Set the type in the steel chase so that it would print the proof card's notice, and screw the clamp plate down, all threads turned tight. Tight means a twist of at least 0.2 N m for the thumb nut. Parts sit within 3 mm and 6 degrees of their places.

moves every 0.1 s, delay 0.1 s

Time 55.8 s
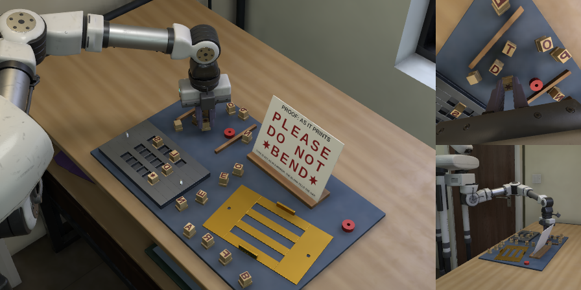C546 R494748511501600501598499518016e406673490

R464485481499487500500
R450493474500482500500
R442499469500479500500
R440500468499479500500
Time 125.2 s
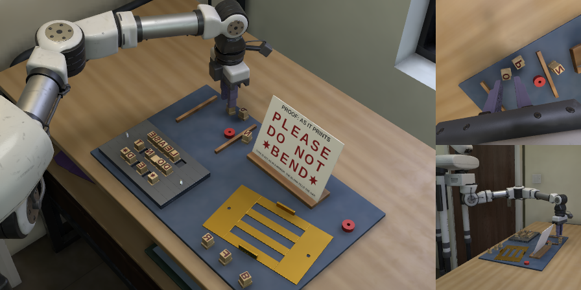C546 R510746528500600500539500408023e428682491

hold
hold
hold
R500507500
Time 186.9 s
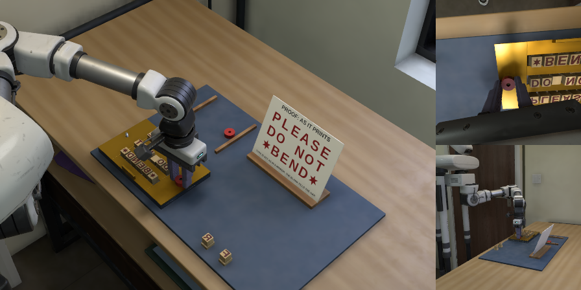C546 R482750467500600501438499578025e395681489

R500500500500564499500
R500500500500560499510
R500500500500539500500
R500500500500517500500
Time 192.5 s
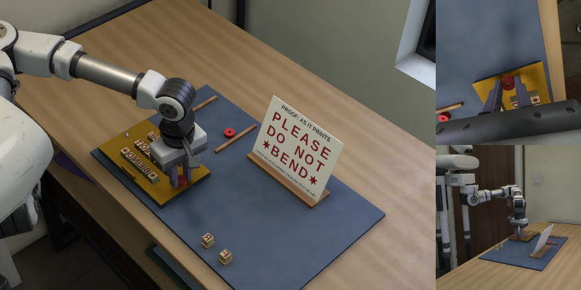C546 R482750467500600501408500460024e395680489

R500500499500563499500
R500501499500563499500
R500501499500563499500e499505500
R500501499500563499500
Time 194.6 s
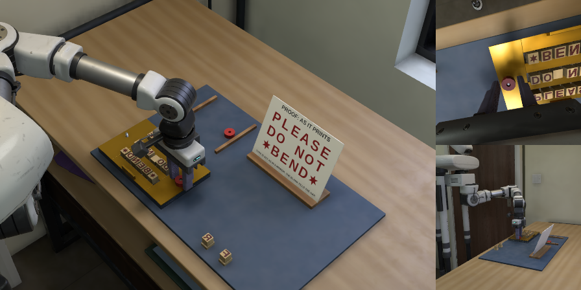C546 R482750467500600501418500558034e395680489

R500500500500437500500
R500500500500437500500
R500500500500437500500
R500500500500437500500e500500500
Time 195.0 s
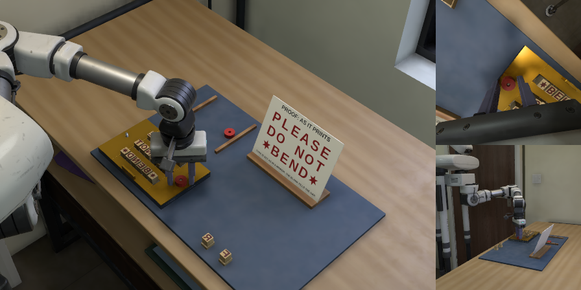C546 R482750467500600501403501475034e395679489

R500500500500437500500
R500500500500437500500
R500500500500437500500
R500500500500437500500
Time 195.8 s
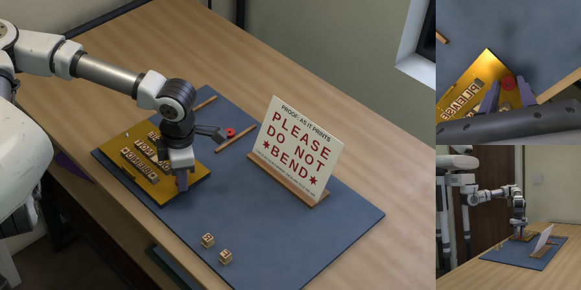C546 R482750467500600501540501408034e395678489

R500500500500437500500
R500500500500437500500
R500500500500437500500e500499500
R500500499500437500500
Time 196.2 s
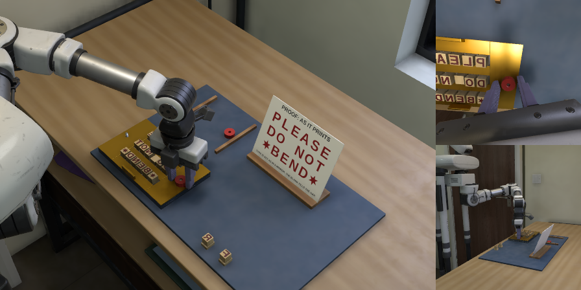C546 R482750467500600501596500471034e395677489

R500500500500440500466
R500500500500461500500
R500500500500483500500
hold
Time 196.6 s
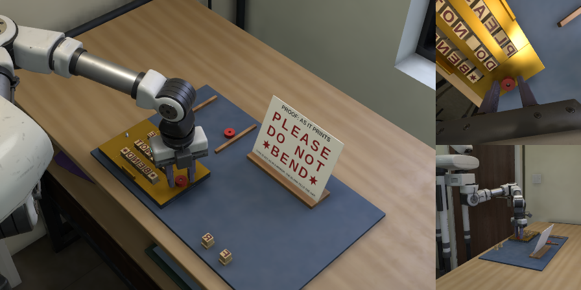C546 R482750467501600501593499536034e395676489

hold
hold
hold
hold
R500500500500524500500
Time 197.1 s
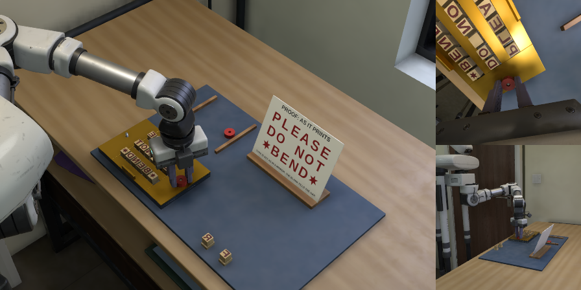C546 R482750467500600501593499537024e395676489

R500500500500548500500
R500500500500562500500
R500500500500563500500
R500500500500564500500e498507501
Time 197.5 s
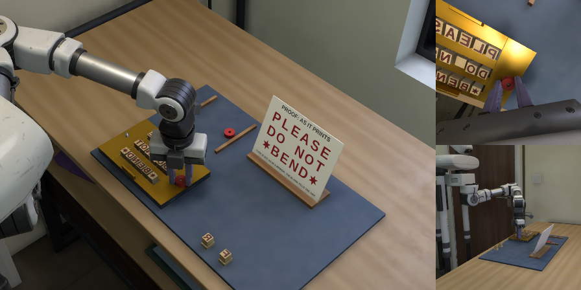C546 R482750467500600501597500476024e395676489

R500500500500563500500
R500500500500563500500
R500500500500563500500
R500500500500564500500
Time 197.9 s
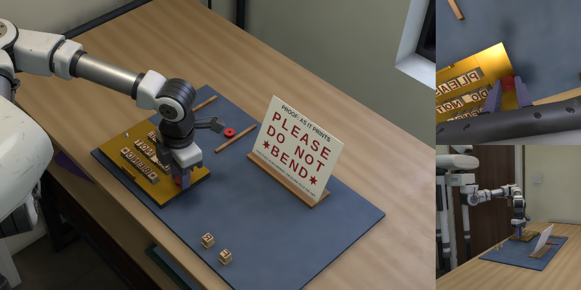C546 R482750467500600501544501410024e395678489

R500500500500563499500
R500501500500563499500
R500501500500563500500
R500501500500564500500
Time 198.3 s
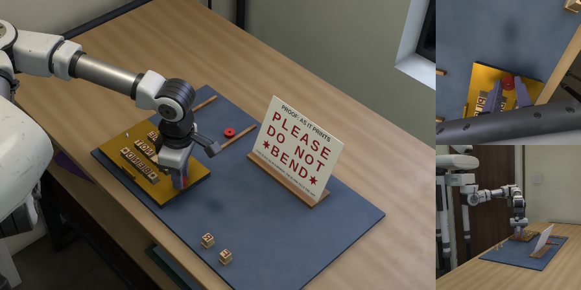C546 R482750467501600501451501413024e395679489

R500501500500563500500e501504500
R500501500500563500500
R500501500500563500500
R500501500500564500500
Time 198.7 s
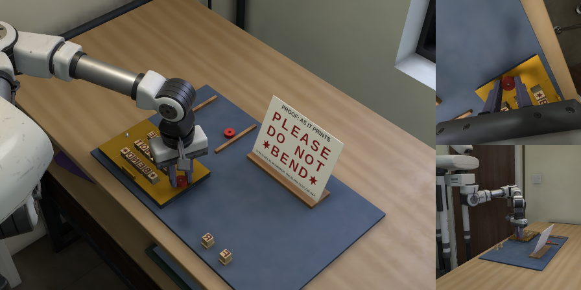C546 R482750467500600501402500481024e395680489

R500501500500563500500
R500501500500563500500
R500501500500563499500
R500501500500564499500e498504500
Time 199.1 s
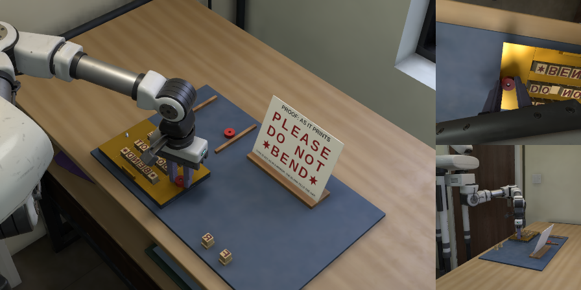C546 R482750467500600501422500563024e395680489

R500501500500563499500
R500501500500563500500
R500501500500559500510
R500501500500539500500
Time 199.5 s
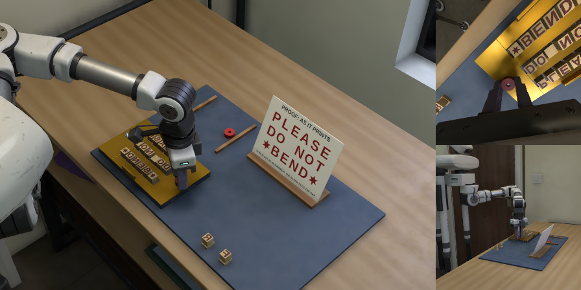C546 R482750467500600501496499600024e395681489

R500501500500517500500
hold
hold
hold
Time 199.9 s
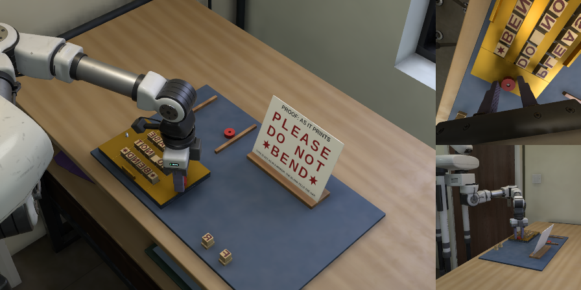C546 R482751467500600501511499599034e395681489

R500499500500476500500e500503500
R500499500500452500500
R500499500500438500500
R500500500500437500500
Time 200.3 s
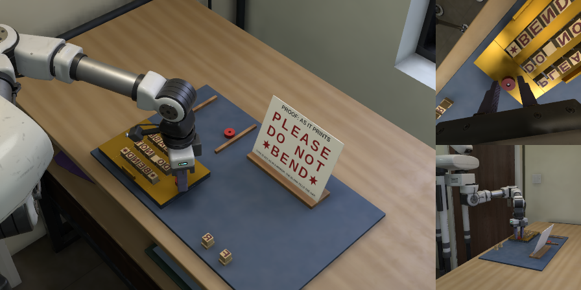C546 R482750467500600501461499592034e395681489

R500500500500436500500
R500500500500437500500
R500500500500437500500e500501500
R500500500500437500500
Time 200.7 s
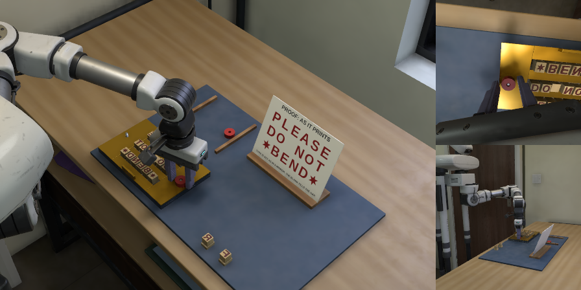C546 R482750467500600501404500529034e395680489

R500500500500437500500
R500500500500437500500
R500500500499437500500
R500500500499436500500
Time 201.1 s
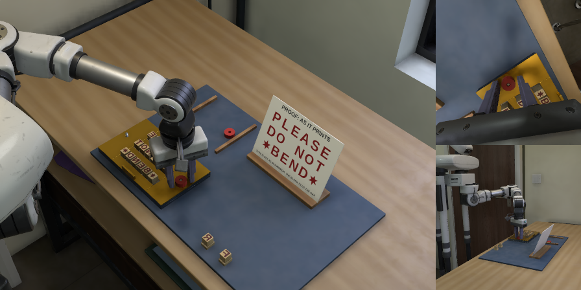C546 R482750467500600501410501456034e395680489

R500500500500436500500e500500500
R500500500500437500500
R500500500500437500500
R500500500500437500500
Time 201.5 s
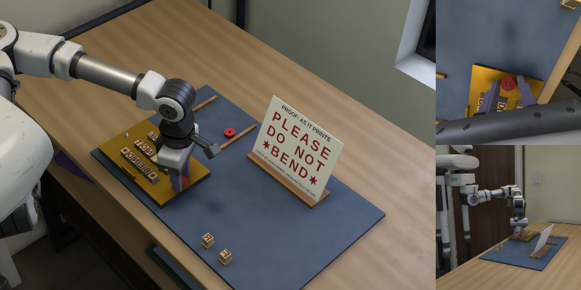C546 R482750467501600501487501401034e395679489

R500500500500437500500
R500500500500437500500
R500500500500437501500
R500500500500437501500e500500501
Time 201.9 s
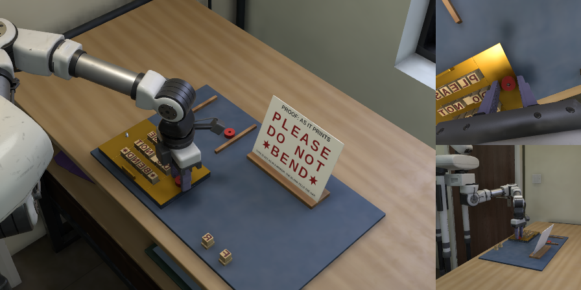C546 R482750467500600501567500426034e395677489

R500500500500437500500
R500500500500437500500
R500500500500437500500
R500500500500440500466
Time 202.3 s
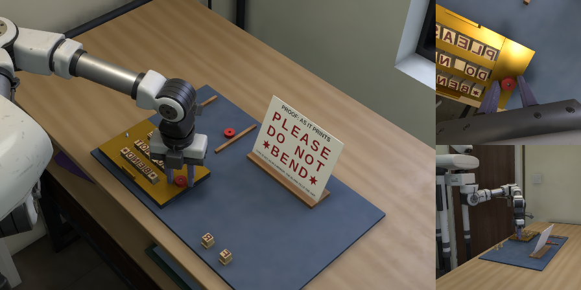C546 R482750467500600501600500503034e395677489

R500500500500460500500
hold
hold
hold
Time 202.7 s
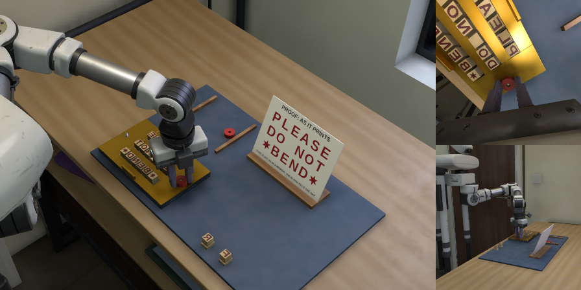C546 R482750467500600501593499537025e395676489

hold
R500500500500523500500
R500500500500545500500
R500500500500559500500
R500500500500560500500
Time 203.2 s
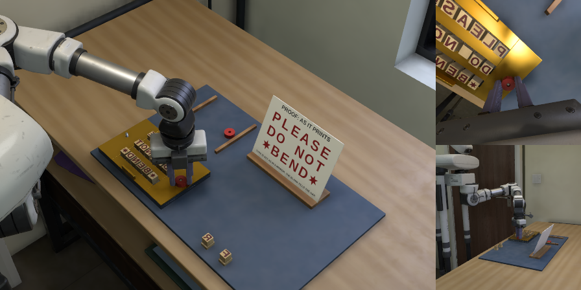C546 R482750467500600501599500489025e395677489

R500500500500560500500e500505500
R500500500500560500500
R500500500500560500500
R500500500500560500500
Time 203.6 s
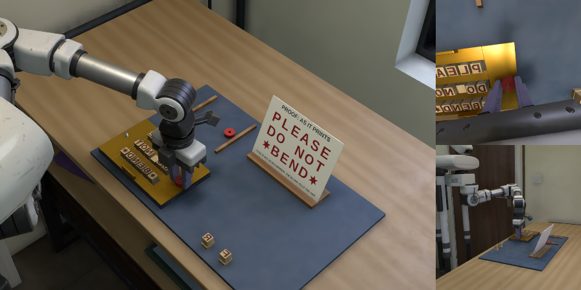C546 R482750467500600501567501426025e395678489

R500500500500560500500
R500500500500560500500
R500500500500560499500
R500500500500560499500
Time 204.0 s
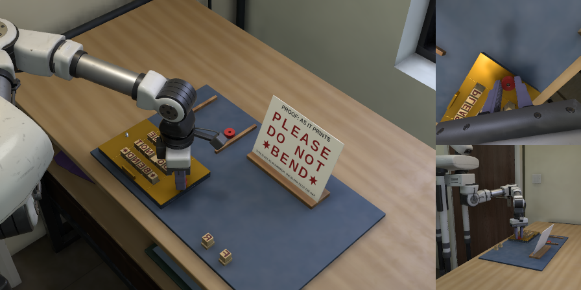C546 R482750467500600501481501402025e395679489

R500500500500560500500
R500500500500560500500e499506501
R500500500500560500500
R500500500500560500500
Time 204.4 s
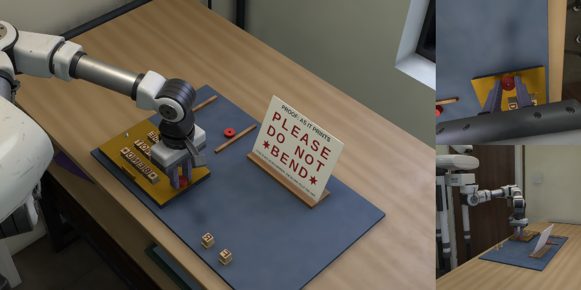C546 R482750467500600501415501447025e395680489

R500500500500560500500
R500500500500559500500
R500500500500554500500
R500500500500549500500
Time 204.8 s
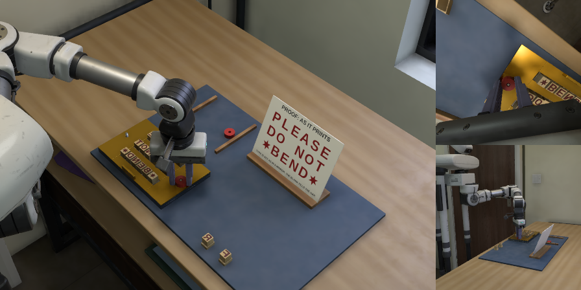C546 R482750467500600501403500523025e395680489

R500500500500547499500
R500500500500546499500e500504499
R500500500500546500500
R500500500500544500500
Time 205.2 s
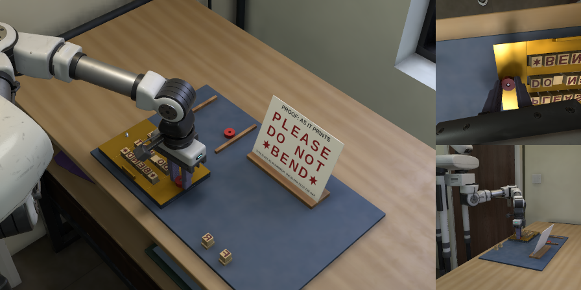C546 R482751467500600501434500575024e395681489

R500500500500530500500
hold
hold
hold
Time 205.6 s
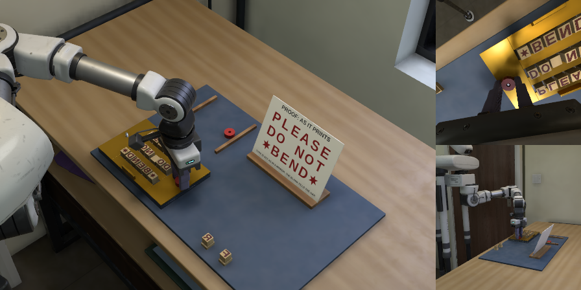C546 R482751467500600501456500590025e395681489

R500500500500501500510
hold
hold
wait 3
R500489500
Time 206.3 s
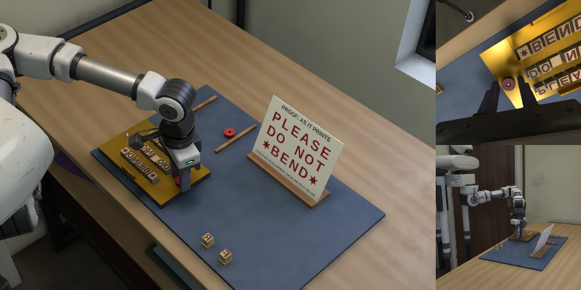C546 R482751467500600501456500590035e395681489

R501479501500499500503
R504481507500493500500
R509492514500484500500
R517500527500471500500
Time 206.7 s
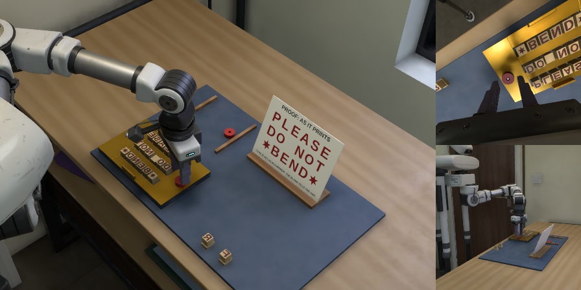C546 R482745468500600501454500589035e395678489

R524501537500460500500
R528500543500452500500
R529500544500450500500
R529500545500450500500
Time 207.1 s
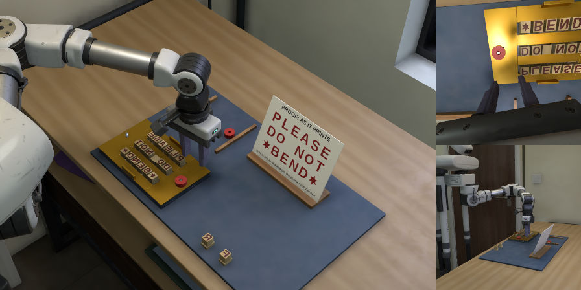C546 R492744483500600500412500548038e404678490

R529501545501450500500
R528502544501451500500
R527505542501453500500
R521511533500463500500
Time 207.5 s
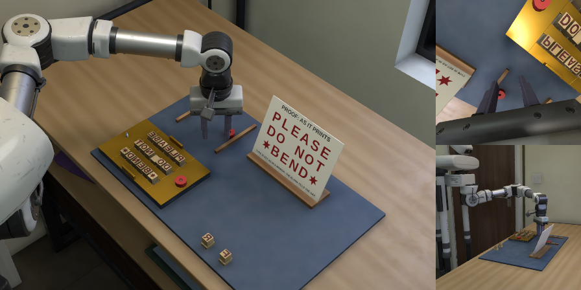C546 R504745500500600500402500482038e415678491

R515517522500475500500
R508515511501487500500
R503510504
hold
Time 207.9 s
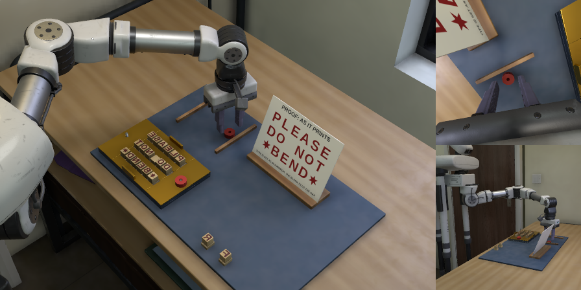C546 R509750508500600500412500452038e421681491

R500502500500501499500
R500500500
hold
hold
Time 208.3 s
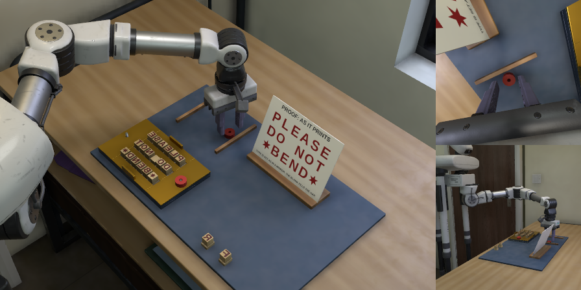C546 R509751508501600501412501452038e420681491

R500500500
R500501500
R499505500500502500500
R499510499500504500500
R499510499500504500500
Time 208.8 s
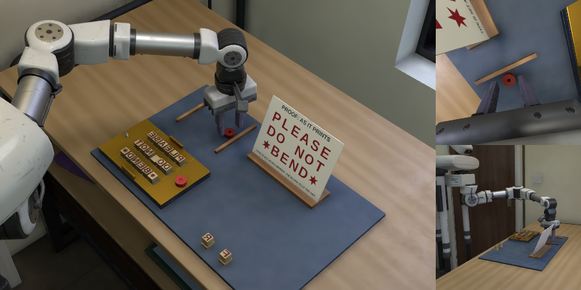C546 R509752508501600501411501454038e420682491

R500508499
R500504500
hold
hold
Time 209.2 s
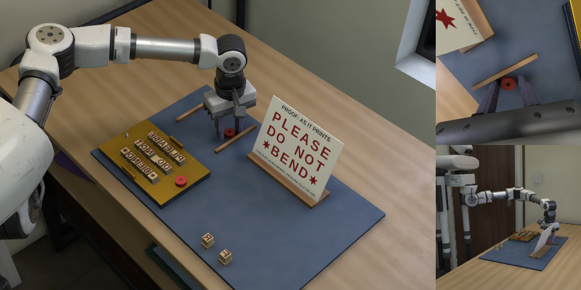C546 R509755508501600501410501456038e420683491

R500500500500500500462
hold
hold
hold
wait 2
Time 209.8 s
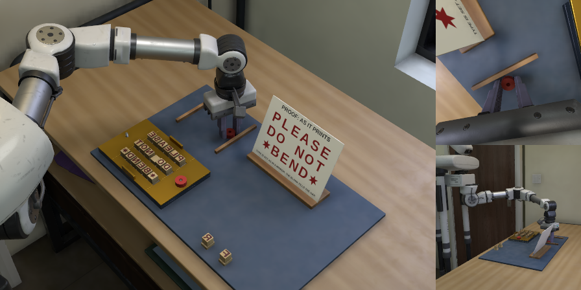C546 R509755508501600501410501456024e420683491

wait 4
R500490500
R499479500500499500500
R496472500500492500500e493488499
R491474499500482500500e491489500
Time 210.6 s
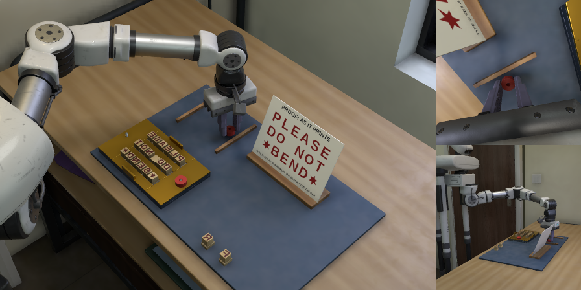C546 R508749508501600501411501455024e419680491

R483484499500467501500
R477493498500455500500
R473501498499447500500
R472500498499444500500
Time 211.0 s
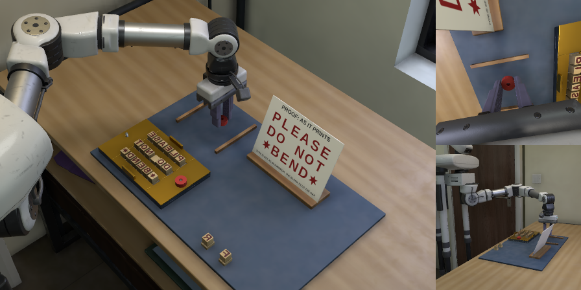C546 R501744508501600501442501419024e411676491

R472500498499443500500
R472500497500444501500
R472500497500444501500
R472500497500444501500
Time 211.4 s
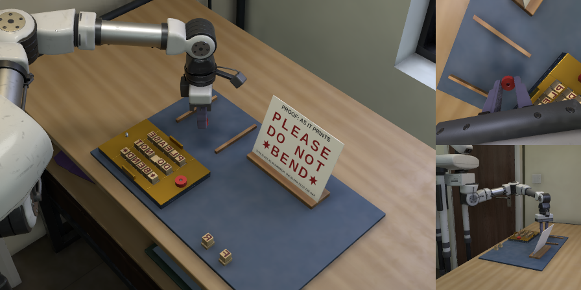C546 R490744507500600501515501401024e401672489

R472500498500443500500
R473500498500443500500
R472500498500444500500
R472500498500444500500
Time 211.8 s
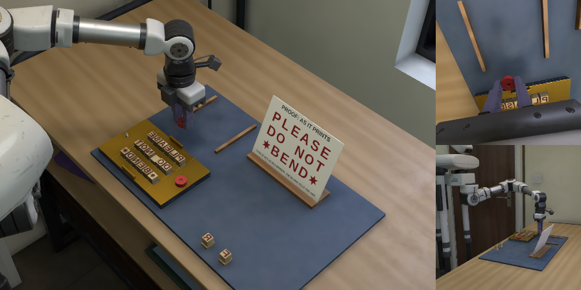C546 R479744506500600501581500441024e391667486

R472500497499444500500
R473500497499443500500
R472500498500444501500
R472499498500444501500e476493487
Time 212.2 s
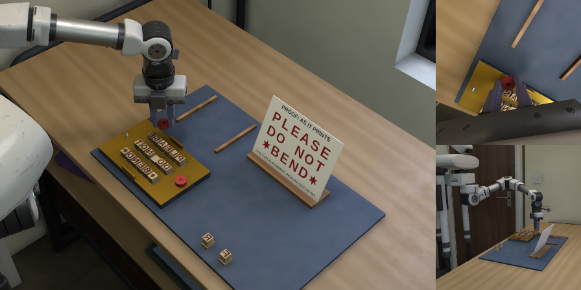C546 R469744505501600501600499504024e384663483

R472500497500444500500e474502488
R472500497499443500500e475500487
R473500498500444501500e480491486
R474500498500447501500
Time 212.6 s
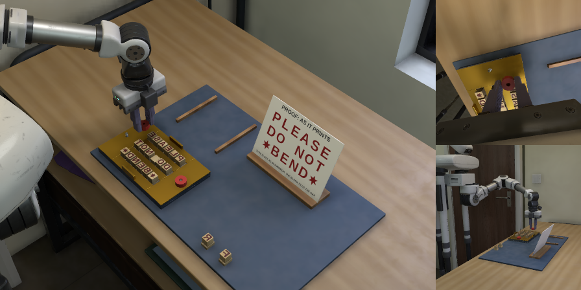C546 R458744504500600501569499573024e375662478

R480500498500459500500e485494488
R486500499499472500500e485508494
R493503500500486500500e490513499
R498506500500494500500e495510501
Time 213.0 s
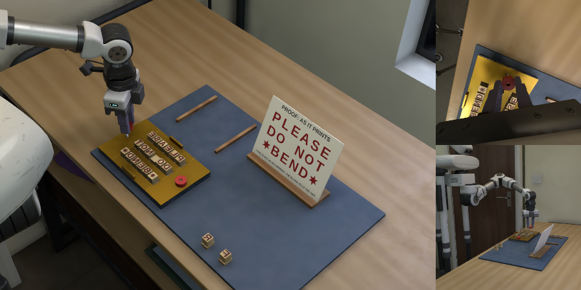C546 R450744504500600501517499599024e368660473

R500507500
R501506500
hold
hold
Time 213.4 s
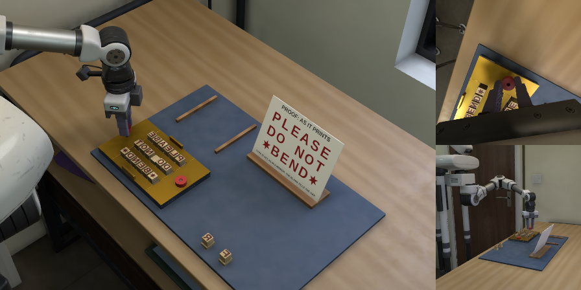C546 R449747504500600501512499599024e367663474

hold
R499501500
R499503500
R499505499
R500505499
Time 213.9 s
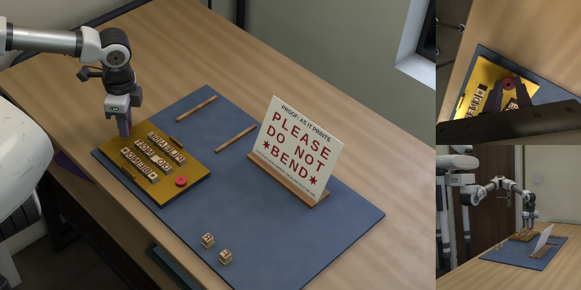C546 R449747504500600501512499599024e367664474

R500505500
R500505500
R500504500
hold
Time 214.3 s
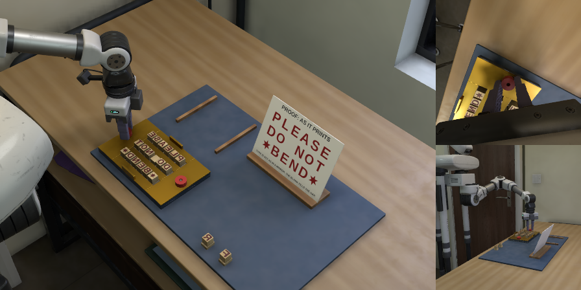C546 R449749503500600501512499599024e367664474

hold
R500501500500524500500
R500501500500548500500
R500501500500563500500
